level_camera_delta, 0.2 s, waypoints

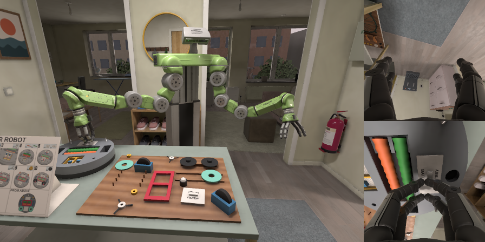R -532 404 920, 14 99 2, -11 0 99, 0, tips 18 -7 147, 18 8 147, -18 8 147, -18 -7 147. L 732 472 1091, 9 90 -43, 98 0 20, 126, tips 18 74 147, 18 -74 147, -18 -74 147, -18 74 147. Base. Camera 506, 0 31 95, 100 1 0

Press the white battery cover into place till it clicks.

R500497461501500498501t500504499i500494498m500494498r500506498 L499500499500500500500 B500500500
